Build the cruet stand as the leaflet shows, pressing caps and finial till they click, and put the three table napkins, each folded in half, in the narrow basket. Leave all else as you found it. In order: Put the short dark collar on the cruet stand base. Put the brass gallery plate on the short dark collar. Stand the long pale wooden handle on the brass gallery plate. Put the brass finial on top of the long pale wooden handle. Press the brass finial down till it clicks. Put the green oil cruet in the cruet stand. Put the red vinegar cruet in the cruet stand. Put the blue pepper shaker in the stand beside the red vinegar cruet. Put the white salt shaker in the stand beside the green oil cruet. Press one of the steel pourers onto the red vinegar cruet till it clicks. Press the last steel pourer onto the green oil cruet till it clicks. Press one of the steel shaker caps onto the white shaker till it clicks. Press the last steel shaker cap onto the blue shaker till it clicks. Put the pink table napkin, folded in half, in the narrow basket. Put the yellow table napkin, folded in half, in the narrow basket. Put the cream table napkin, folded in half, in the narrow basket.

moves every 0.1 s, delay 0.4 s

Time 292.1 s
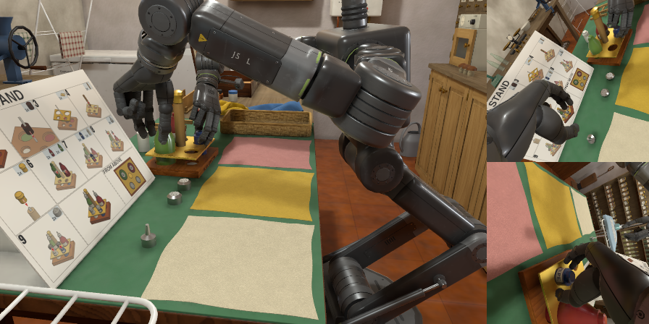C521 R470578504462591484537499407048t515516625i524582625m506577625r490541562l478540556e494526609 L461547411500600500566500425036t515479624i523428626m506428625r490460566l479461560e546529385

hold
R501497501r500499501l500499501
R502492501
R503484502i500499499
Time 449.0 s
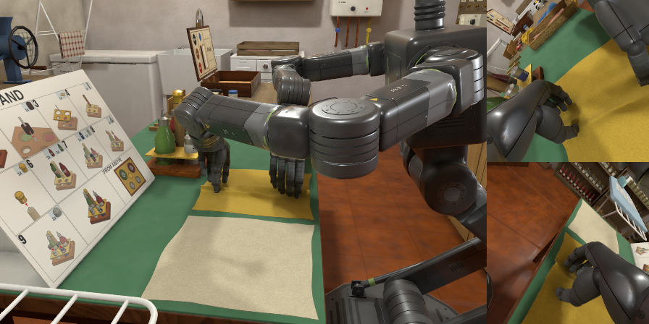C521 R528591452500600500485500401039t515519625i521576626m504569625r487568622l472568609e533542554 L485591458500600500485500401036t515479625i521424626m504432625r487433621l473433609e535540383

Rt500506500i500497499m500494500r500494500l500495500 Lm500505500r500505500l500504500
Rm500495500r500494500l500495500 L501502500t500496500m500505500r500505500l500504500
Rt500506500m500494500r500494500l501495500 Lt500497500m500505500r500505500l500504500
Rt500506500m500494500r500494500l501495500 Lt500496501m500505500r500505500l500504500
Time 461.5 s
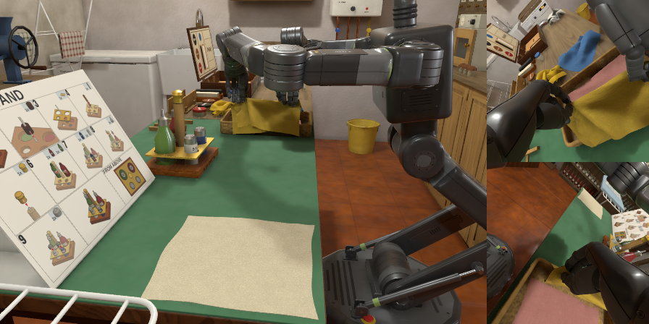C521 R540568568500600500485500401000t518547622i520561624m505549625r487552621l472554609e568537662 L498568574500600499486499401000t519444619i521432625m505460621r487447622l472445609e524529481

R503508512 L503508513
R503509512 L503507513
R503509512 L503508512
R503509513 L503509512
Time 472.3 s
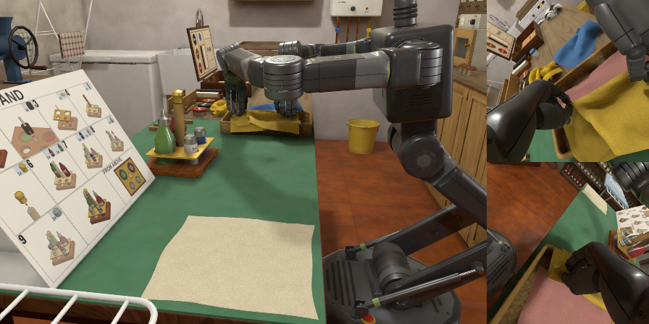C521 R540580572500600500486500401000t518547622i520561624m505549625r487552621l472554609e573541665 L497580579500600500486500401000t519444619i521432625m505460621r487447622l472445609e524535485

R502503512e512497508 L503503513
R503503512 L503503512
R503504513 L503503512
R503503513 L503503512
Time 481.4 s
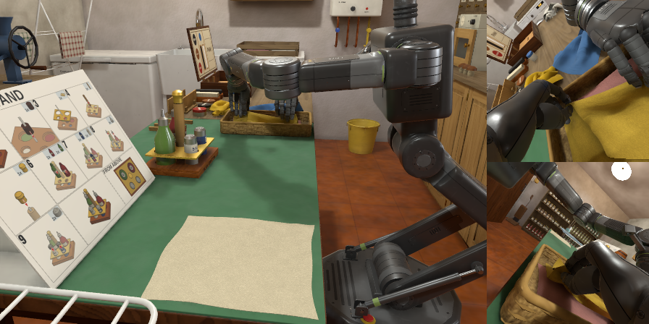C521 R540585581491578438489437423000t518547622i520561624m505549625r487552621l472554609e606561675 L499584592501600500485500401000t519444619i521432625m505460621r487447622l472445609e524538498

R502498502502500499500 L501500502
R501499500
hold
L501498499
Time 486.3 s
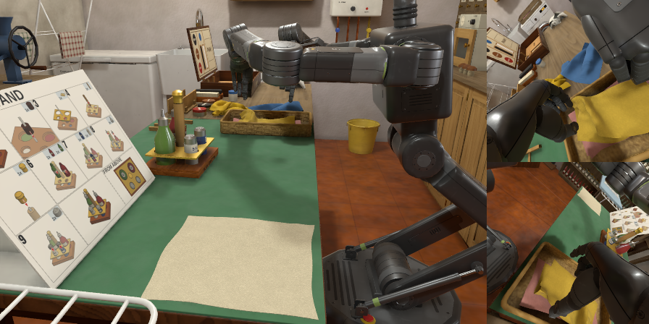C521 R540566582500600500485500401072t515488623i515605623m506544574r490540566l478539560e579541670 L501566588500600500486500401029t515475624i521431625m504431625r487431622l473429609e523528493

Lm501503481r501504468l503513464
Lm501500490r500500484l500501481
Lm500501495l499498493
Lr500500498l500499496
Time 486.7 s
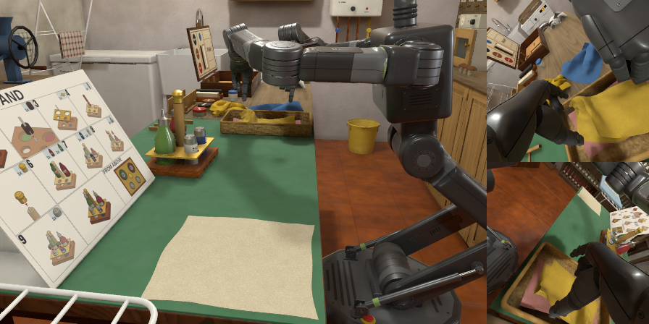C521 R540566582500600500485500401072t515488623i515605623m506544574r490540566l478539560e579541670 L502566588500600500486500401060t515503625i517401626m505456591r490458591l478457591e523528493

Lr500500499l500499497
Rt500504502i499496502 Lt501499500i500501500r500500499
Rt501500501i500500501
R501500498t501504501i500496501 Lt500497501
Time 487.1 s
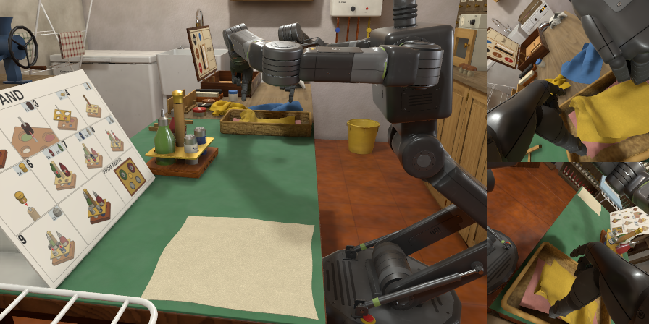C521 R540566582500600500485500401072t515488623i515605623m506544574r490540566l478539560e579541670 L502566588500600500486500401071t515512623i515395624m506457575r490460567l478461562e523528493

R501501498t500501500i500499500 L500500499t500496501i500503501
R500502498t500504501i500499500 L500502500t500495501i500504501
R500502497t500504501i500501500 L500503500e500499501
R500502497t500510502i500496501m500500498r500500499l500500499 L499502499t500498500i500504500
R501502497t500504500i500500499m501500500r500500501l501500500 L499501499t500497501i500504501
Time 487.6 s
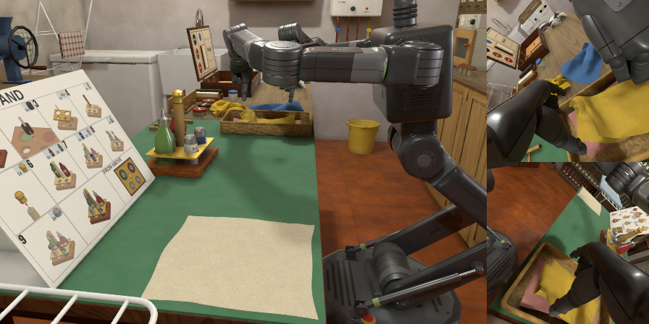C521 R540566582500600500485500401068t515490624i515603625m506544574r490540566l478539560e578541670 L501566588500600500486500401069t515511623i515396624m506457574r490460566l478461560e523528493

R501502497t500503499i500499499r500500501 L500502499t500489502i500511502m500500498r500500498l501500498
R500503497t500501499i500500499m500500501r500500501 L500503500t500496500i500505500m500499500r500501500l501500500
R500503497t500503500i500496500 L499502500m500500501r500500501
R500502498t500504500i500495500 L499502499t500501499i500500499m500500501r500500501
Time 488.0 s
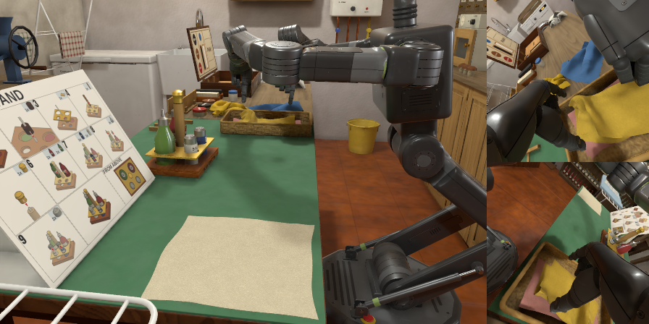C521 R540567582500600500485500401060t515496625i515598626m506544574r490540566l478539560e578541669 L501567588500600499486499401062t515506624i515401625m506457574r490460566l478461560e523528493

R501502498t500505500 L499502499t499498500i499503500
R501502497t500504500i500496500 L499502499t499496500i499505500
R500502497t500505500i500496500 L500502500t500495500i500505500
R500502497t500505500i500495500 L500503500t500492500i500504500
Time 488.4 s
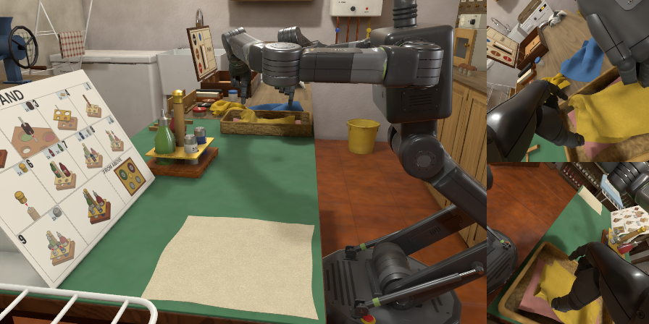C521 R539569581500600500485500401055t515500624i515595626m506544574r490540566l479539560e578542669 L500569588500600500486500401052t516500625i515408626m506456574r490460566l479461559e523529494

R500503497i500496500 L499503499t500496500i500505500
R500503497t500504500i500496500 L499502499t500497500i500505500
R500502497t500504500i500495500 L500502499t500496500i500505500
R501502498 L500502500t500492500i500505500
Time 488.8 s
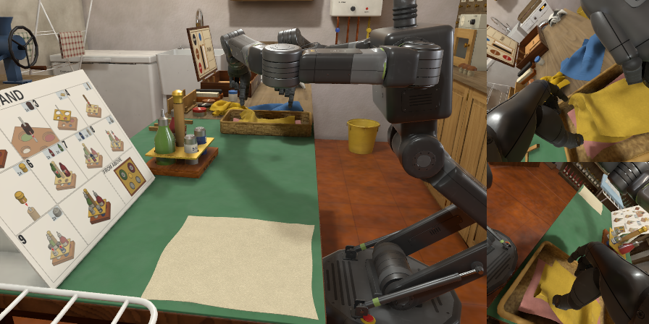C521 R539570580500600500485500401046t515505624i515589626m506544574r490540566l479539560e577543668 L500570588500600500486500401047t515496625i515413625m506457574r490460566l479461560e523529494

R501502498t500505500i500495500 L500502500t500498500
R500502497t500503500i500495500 L500502499t500490499i501513499m500500498r500500498l500500498
R500503497t500504500i500494500 L499502499t500499500i500503500m501500500r500500499l500501500
R500503497t500508500i500495500 L499502499t500494500i500505500m500500501r500500501l500500501
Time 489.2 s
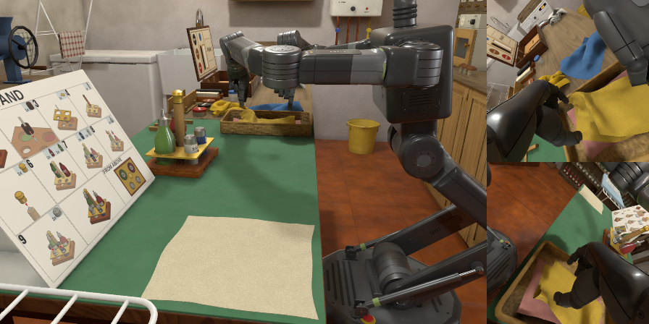C521 R539572579500600500485500401038t515510624i515584626m506544574r490540566l479539560e577544668 L499572589500600500486500401039t515491625i515418625m506457574r490460566l479461560e523530494

R500502497t500505500i500495500 L499502500t500495500i500503500m500500501r500500501l500500501
R500502497t500509500i500495500 L499502499t500495500i500505500
R501502498t500505500i500495500 L500502499t500494500i500505500
R501503498i499495500 L500503499t500495500i500504500
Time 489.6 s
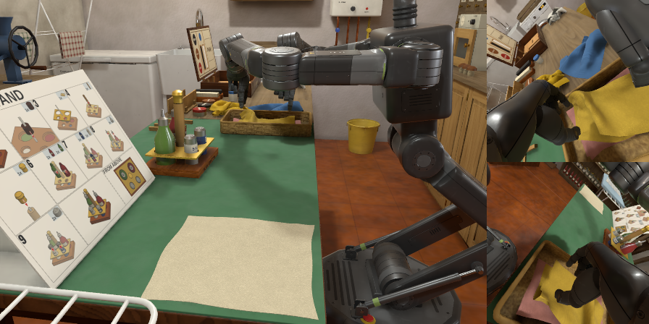C521 R539573579500600500485500401031t515515624i515577626m506544574r490540566l479539560e577544668 L498573589500600500486500401026t515483624i515428625m506457573r490460565l479461559e523531495

R500503497t499504500i499495500 L500503499t500495500i500505500
R500504497500499500500t500504500i500494500 L499504499t500495500i500504500
R500505498t500505500i500495500 L499505499t500495500
R501506498t500504499i500495499 L500506500t500493498i500507498m500500499r500500499l500500499
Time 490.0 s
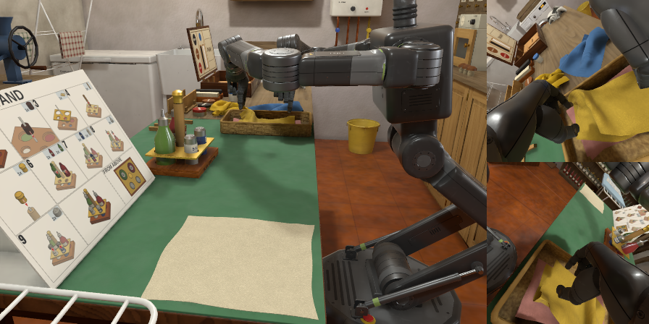C521 R539575578500600500485500401019t515523625i516572626m506544574r490540566l479539560e576545667 L498575589500600500486500401019t515478625i515431625m506457574r490460566l479461560e523532495

R501508498t501512497i502488497m500500498r500500498l500500498 L500507500t500499500i500501500m500500501r500499500l501500500
R501509498t499500500i500499500m500500501r499500500l499500500 L500507499t500496499i500504499m500499500r500500499
R500509498t500505499i501494499m500500499r500500499l500500499e501501500 L500508499t501490497i502509497m500500498r500500498l500500498
R500509498t500496501i499506501m500500501r500500501l500500501 L499508499t500501500i500498500m500499500r500501500l500500501
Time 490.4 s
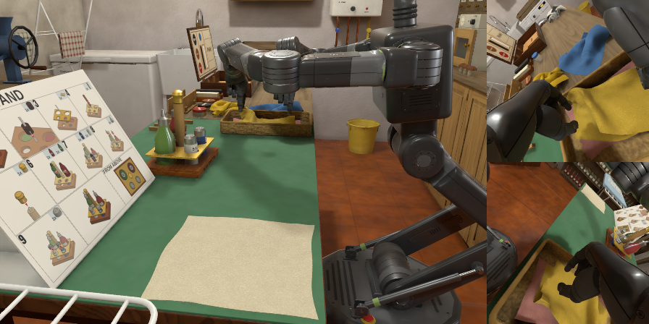C521 R538577577500600500486500401012t515528625i515565626m506544574r490540566l479539560e576546667 L497577589500600500486500401011t515472625i516436625m506457574r490460566l479461560e524534496

R501509499t500497501 L500508499m500500501r500500501l500500501
R501508499i499505501 L500507499l500500501
R501507499 L500506499
R500505499 L500505499
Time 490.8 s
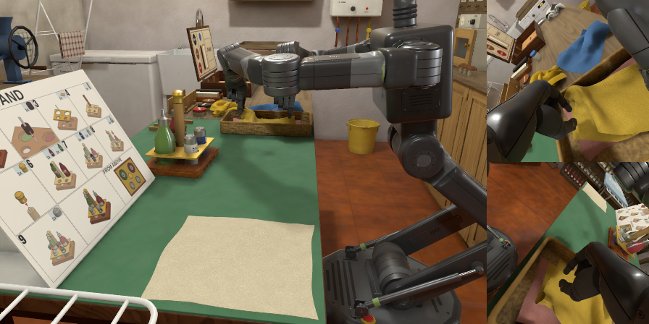C521 R538581577500600500486500401004t515533624i516559625m506543574r490540566l478539559e577548667 L497581589500600500486500401002t515466623i516442624m506456573r490460565l479461559e524536496

R501503498 L501503499
R501501498
L501499499
hold
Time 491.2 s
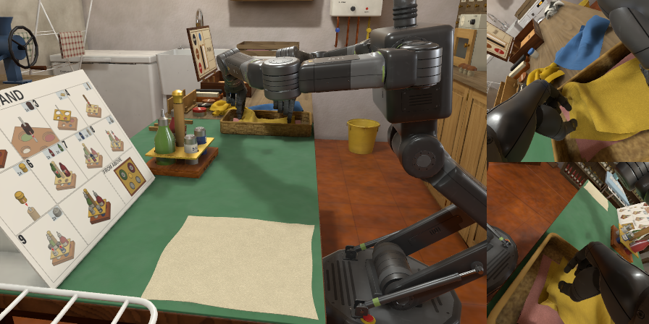C521 R538585577500600500486500401008t515530624i515563625m506544574r490540566l479539560e577549667 L496584589500600500486500401008t515470624i516437625m506456574r490460566l478461560e524538496

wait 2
L500500499
R501500499
L501500499
R501500499 L501500499
R500500499 L501500499
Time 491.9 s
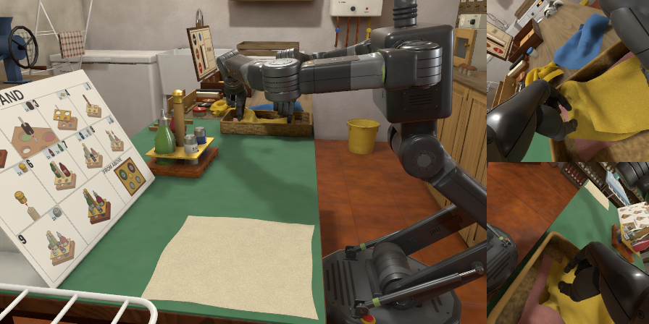C521 R538586577500600500486500401009t515530625i515563625m506544574r490540566l479539560e577550667 L496585589500600500486500401009t515470624i516437625m506456574r490460566l478461560e524538496

L501500499
R501500499 L501501499
R501500499
R501500499 L501500499
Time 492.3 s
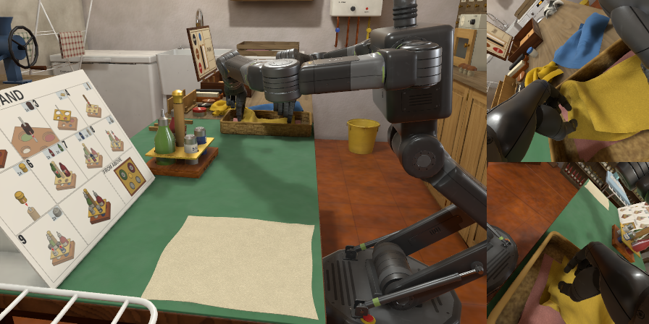C521 R538587577500600500486500401009t515530625i515563625m506544574r490540566l479539560e578550667 L496586589500600500486500401009t515470624i516437625m506456574r490460566l478461560e524539497

R501500499 L501500499
R501501499 L501501499
hold
R500500499 L501500499
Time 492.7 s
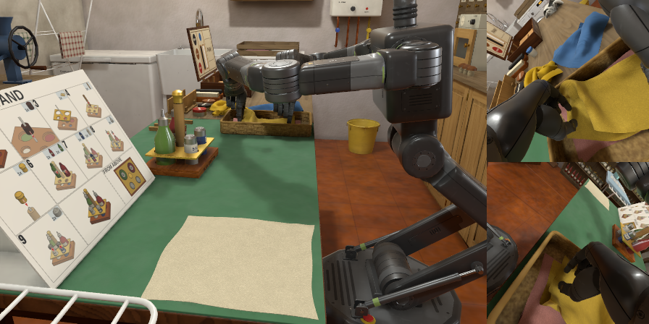C521 R538587577500600500486500401009t515530625i515563625m506544574r490540566l479539560e578550667 L496587589500600500486500401009t515470624i516437625m506456574r490460566l478461560e524539497

R501500500 L500500498
R503500501 L499501496
R505500502 L498501495
R505500503 L497500495
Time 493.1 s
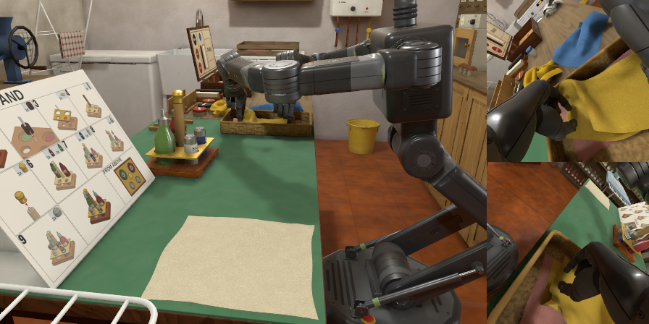C521 R538588577500600500486500401009t515530625i515563625m506544574r490540566l479539560e578551667 L496587589500600500486500401009t515470624i516437625m506456574r490460566l478461560e524540497

R505500503 L497500494
R505500503 L497500494
R505500502 L498500495
R506500503 L498500495
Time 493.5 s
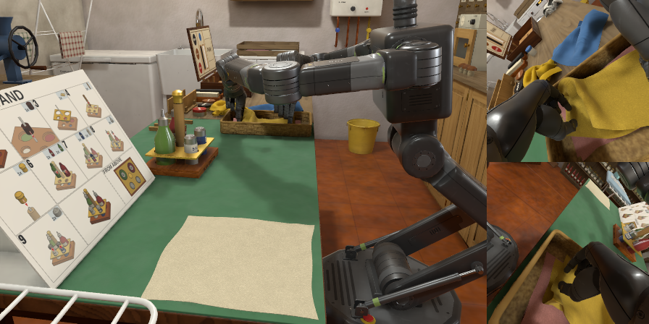C521 R539588577500600500486500401009t515530625i515563625m506544574r490540566l479539560e579551667 L496588588500600500485500401009t515470624i516437625m506456574r490460566l478461560e524540496

R506500503 L498501494
R505500502 L497501494
R505500502 L497500495
R505500503 L497500495
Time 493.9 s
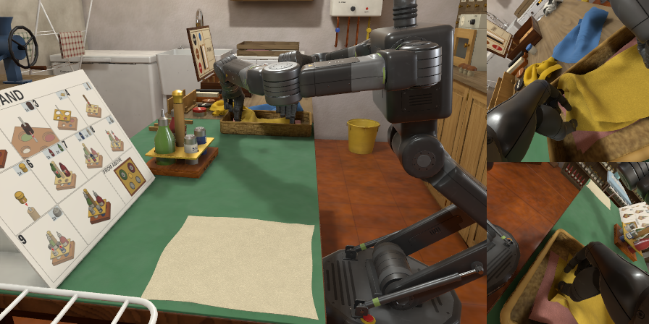C521 R541589579500600500486500401009t515530625i515563625m506544574r490540566l479539560e581550669 L494589586500600500486500401009t515470624i516437625m506456574r490460566l478461560e524541495

R505500503 L498500495
R505500502 L498500494
R504500502 L498501495t500496500i500502500
L499501497t501489497i501509497m500500497r500500498l501500498
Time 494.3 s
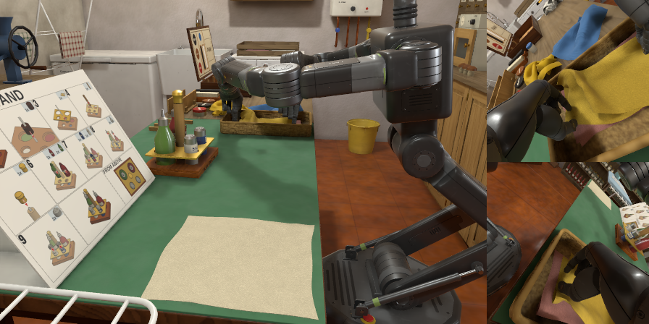C521 R543589581500600500486500401009t515530625i515563625m506544574r490540566l479539560e584550670 L493590584500600500486500401009t515470624i516437625m506456574r490460566l478461560e524541494

R501500499 L500501498t501482495i502516495r500500497
Lt501487496i502513496m500500497l501500497
Lt500495499i500504499m500500497r500500497
Lt500501501i500499501m500500497r500500497l501500497
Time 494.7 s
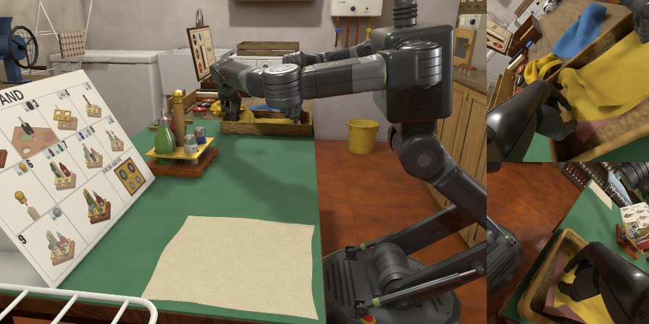C521 R545590582500600500486500401009t515530625i515563625m506544574r490540566l479539560e586550672 L491590583500600500486500401008t515469624i516437625m506456574r490460566l478461560e524542493

Rt500501500 Lt500505502i499495502m500500497r500500497
Li499495502l500500498
Lt500507501i499493502m500500501r500500501l500500501
Lt500510501i499490502m500501504r500500502l500500503
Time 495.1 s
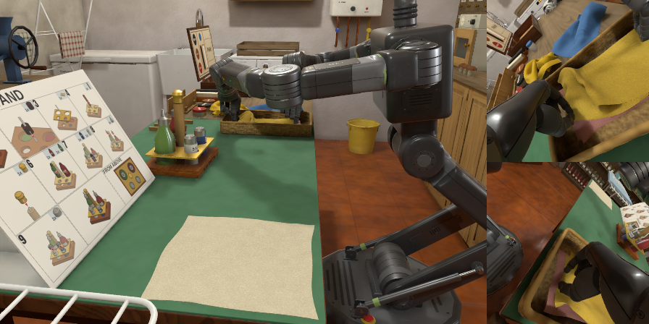C521 R545590582500600500486500401009t515530625i515563625m506544574r490540566l479539560e586550672 L491590583500600500486500401000t516458621i517447622m506456571r490460563l479461557e524542493

Lt500511501i499489502m500500505
Lt499510501i498489501m500501504r499499504
Lt499505501i498490502m500500502l500500502
Lt500501500i499491501r500500502
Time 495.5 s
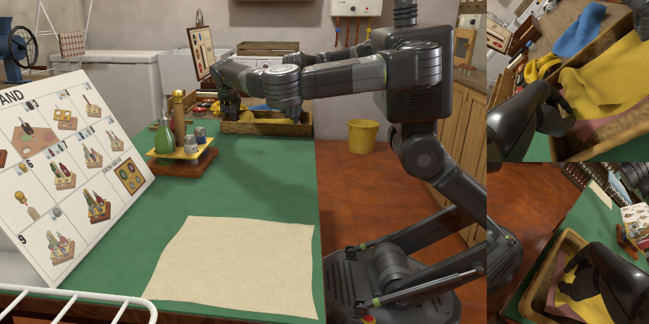C521 R545590582500600500486500401008t515530625i515563625m506544574r490540566l479539560e586550672 L491590582500600500486500401000t515462623i516445623m506456568r490460560l479461555e524542493

Rt500500499i499501500 Li499493501r500500501l500500502
L501499499i499494501r500500501
L501496499i499495501
L501492499
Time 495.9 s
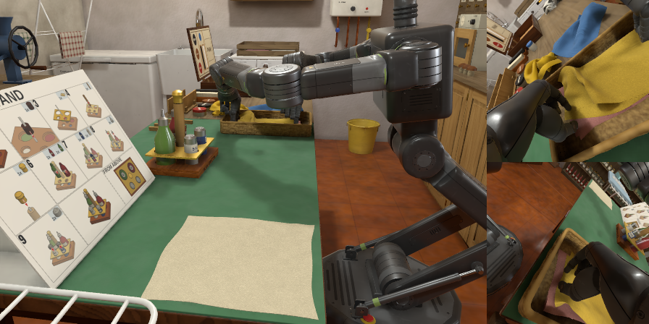C521 R545590582500600500486500401008t515530625i515563625m506544574r490540566l479539560e586550672 L491590582500600500486500401012t515474624i515436624m507457574r490460565l479461558e524542493

Rt500500501 L504489498i500499500
Rt500501500i500498499 L509489498501500500500i500503500
Rt500506499i501493498m500500498r500500498l500500498 L515492499i501504500
Rt501509497i502489497m500500497r500500497l501500497 L518495500i500504500
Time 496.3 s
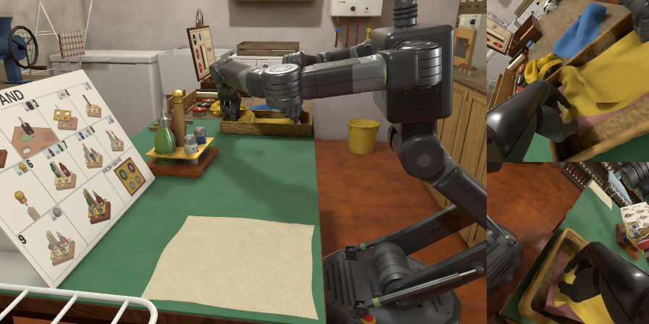C521 R545590582500600500486500401008t515530624i515563625m506544574r490540566l479539560e586550672 L491590582500600500486500401015t515473624i515430626m507457574r490460566l479461560e524541493

Rt501508498i501492498m500500497 L517499499
Rt500503499i500497499m500500497r500500497l501501497 L514502499
Rt499492503i498510503m500500503r500500502l500500502 L508504499
Rm500500502r500500502l500500502 L504504499
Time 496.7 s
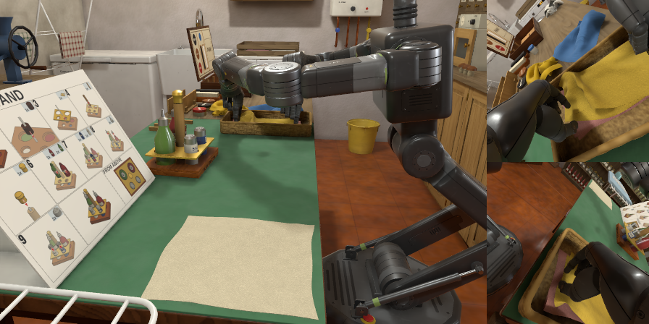C521 R545590582500600500486500401006t515532624i516561624m506544574r490540566l479539559e586550672 L495586582500600500486500401014t515473624i515431626m507457574r490460566l479461560e524540490

Ri499508502m500500502 L502503499
Rt500497500m500500501r500500502l500500501
Ri500502500l500500501
Rt500498500
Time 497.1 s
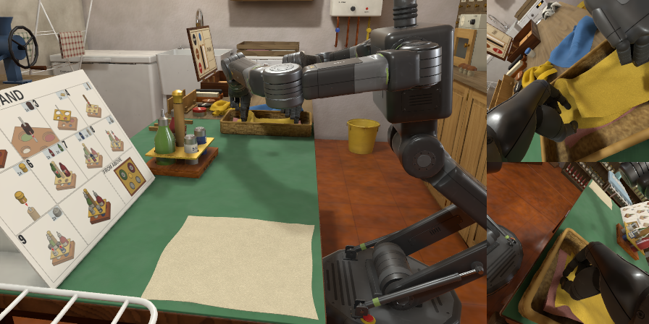C521 R545590582500600500486500401000t515537623i516555623m506544571r490540563l479540556e586550672 L500587582500600500486500401013t515473624i515433626m507457574r490460566l479461560e524541488

Ri499502500
hold
L501499500
L501500501
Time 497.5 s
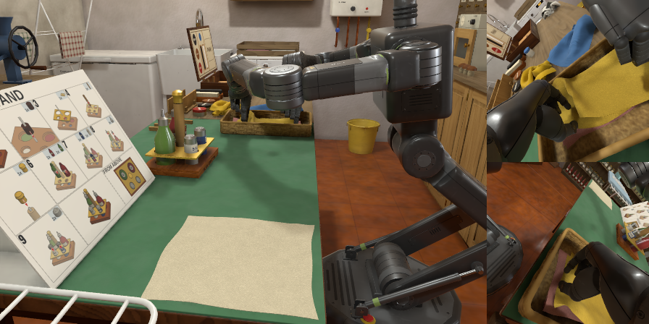C521 R545590582500600500486500401008t515531624i516563625m506544574r490540566l479539559e586550672 L500588582500600500486500401013t515473624i515433626m507457574r490460566l479461560e524541487

Ri500501501 L501501501
hold
L501500499
L501501499
Ri499501500
L500501499
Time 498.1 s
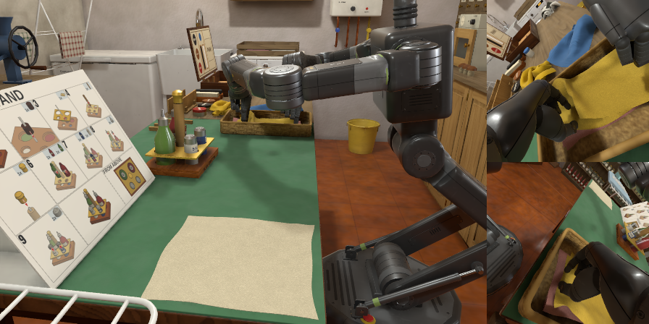C521 R545590582500600500486500401009t515530624i515564625m506544574r490540566l479539559e586550672 L501588583500600500486500401013t515473624i515433626m507457574r490460566l479461560e524542488

hold
L501501499
hold
L501501499
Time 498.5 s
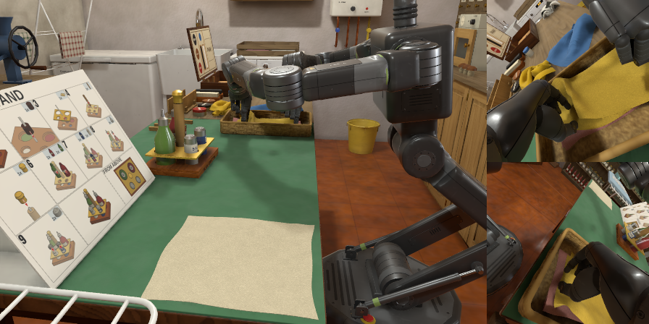C521 R545590582500600500486500401009t515530624i515564626m506544574r490540566l479539559e586550672 L501589583500600500486500401013t515473624i515433626m507457574r490460566l479461560e524542488

L500501498
Rt500501500 L499501496
L498501494
L498501494i500501499
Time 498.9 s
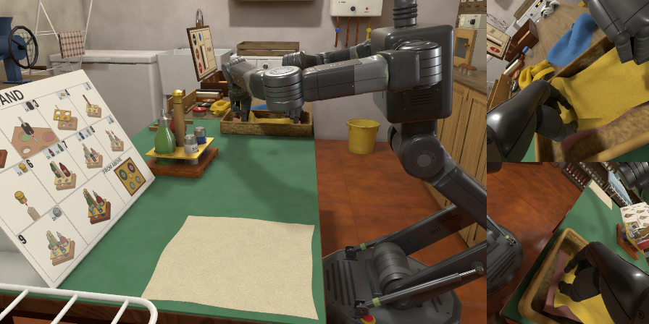C521 R545590582500600500486500401009t515530624i515564626m506544574r490540566l479539559e586550672 L501590583500600500486500401013t515473624i515433626m507457574r490460566l479461560e524542488

L498501494
Ri500500499 L498501494
Rt500499500 L498501494t500501501
L499500494t500496499i501506499r500500499l500500499
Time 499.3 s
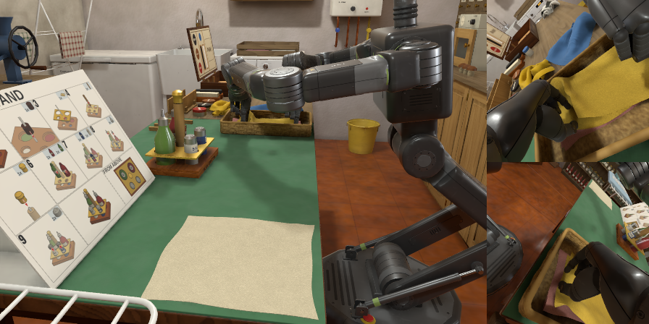C521 R545590582500600500486500401008t515530624i515564626m506544574r490540566l479539559e586550672 L500590582500600501485501401014t515473624i515432626m507457574r490460566l479461560e525543487

L499500494t501490497i502512497m500500497r500500497l501500497
Ri500500501 L498501494t501487496i502514496
L498500494500501500500t500493498i501507498m500500497r500500497l501499497
L499499495t499500501i499499501m500500497r500500497l501500497
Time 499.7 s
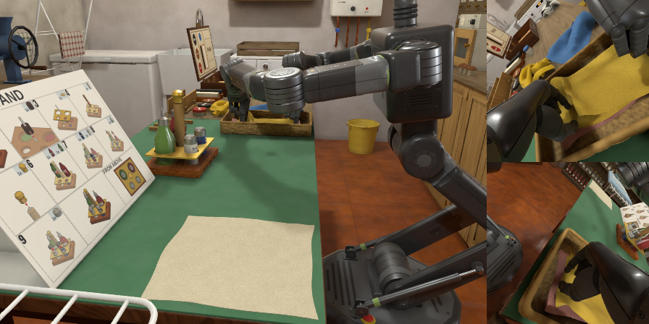C521 R545590582500600500486500401008t515531624i515563625m506544574r490540566l479539559e586550672 L499590580500600501486501401012t516472624i515433625m507457574r490460566l479461560e525543486

L499499495t499504502i499496502m500500497l500500498
Rt501500500 L498500495t499504502i499496502m500500497r500500497l500500498
L499501496m500500497r500499498
Lt500503501m500500499l500499500
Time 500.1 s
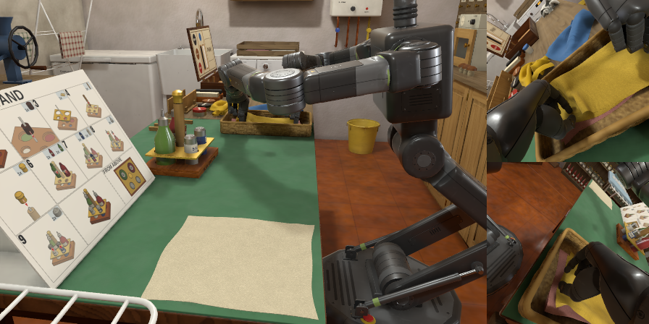C521 R545590582500600500486500401008t515530624i515563625m506544574r490540566l479539559e586550672 L498591578500600500485500401000t516462621i517445622m507457571r490460563l479461557e525543485

Rt499500500 Lm500500501r500499501
Rt499500500 Lt500503501i500498501m500500503r500500502l500500502
Lr500500503
Lt499504501i499497501m499500503l501501502
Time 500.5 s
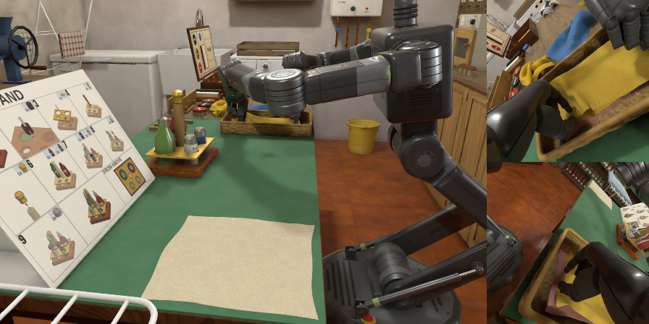C521 R545590582500600500486500401009t515530624i515563626m506544574r490540566l479539559e586550672 L498590577500600501485501401000t516464623i516442624m507456567r490460560l479460554e525544484

Lr500500502
R501498499i499500499 L500500499t499504501i499496501m500500502l500500502
R501496499 L500499499t500507501i499493501m500500502r500500502l500500502
R500495500 L500497500t500509501i499491501m500500502r500500502
R500495499i500501500 L501496501t500509501i499491501m500500502l500500502
R501494499 L501494501i500493501m500500502r500501501
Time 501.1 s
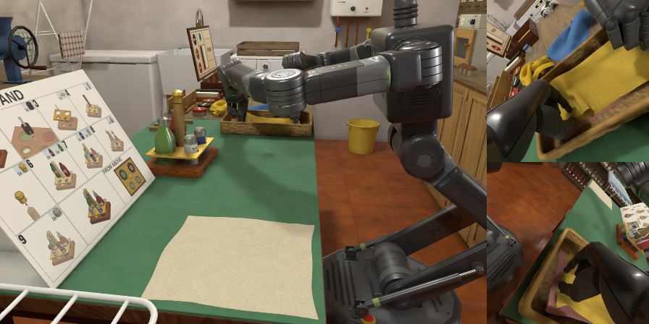C521 R545590582500600500486500401008t515530624i515563626m506544574r490540566l479539559e586550672 L498590577500600501485501401001t515465623i516441624m506457571r490459563l479461557e525544484

R501493499 L502493500i500497500r500501501
R501493499 L502492500
R501492499t501497500i500503500 L501491499i500501500
R501488499 L501486498
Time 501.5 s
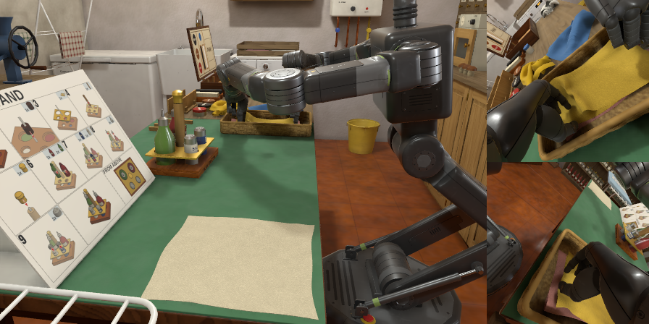C521 R545588582500600500486500401008t515530624i515563625m506544574r490540566l479539559e586549672 L497589577500600500485500401015t515474624i515432625m506457573r490459565l478461559e525543484

R500483498 L501480497i500499500
R499478492t500497500i500503501 L501476494i500499500
R499476486 L501475489t500501500
R498476481t500497500i500504500 L501476485500499500500
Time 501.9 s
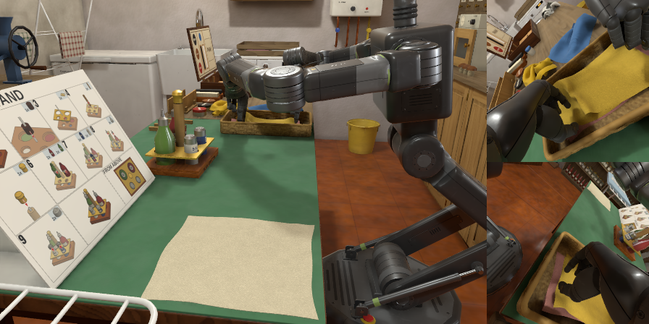C521 R545585582500600500486500401010t515529624i516565625m506544574r490540566l479539559e585548672 L498586577500600500485500401018t515476624i515430626m506457574r490460566l478461560e525542484

R497476478t500499500i500501500 L501476483i500499500e500486487
R497477478501501500500t500497500i499503500 L501477484t500501500
R498479480t500498500 L502479486
R499484485t500497500 L502484489t500501500
